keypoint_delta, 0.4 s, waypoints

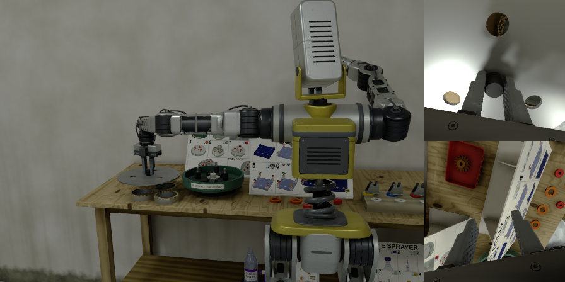R 437 231 1760, 0 100 1, 28 1 -96, 45. L -285 490 1685, 0 100 -1, 93 0 -38, 23. Base. Camera 594, -1 21 98, 100 3 0

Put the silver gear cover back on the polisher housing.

R501500500500500499500500499 L573447505479500508521500491
